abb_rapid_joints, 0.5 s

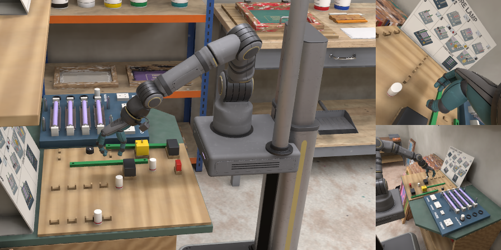R joints -88 34 -65 111 13 25 34, 479 207 90, 0 0 -100, 99 -16 0, 31, tips 13 18 104, 18 61 105, 4 61 105. Torso joints 524. Base. Camera 558 1709 969, -18 -87 -46, -98 17 5
MoveAbsJ [-88.4,34.2,-65.3,110.6,13.2,25.0,34.0], vmax, fine, tool0;
g_MoveTo 30.8;
Set_thumb [13.0,17.8,104.4];
Set_index [18.1,61.1,105.0];
Set_middle [3.8,61.1,105.2];
Set_torso [523.7];
Set_base [0.0,0.0,0.0];

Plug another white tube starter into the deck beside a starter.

MoveAbsJ [-89.0,36.9,-58.7,105.0,13.8,25.1,33.5], vmax, fine, tool0;
g_MoveTo 30.9;
Set_thumb [13.4,17.9,104.3];
Set_index [18.0,60.7,105.1];
Set_base [0.0,0.1,0.0];
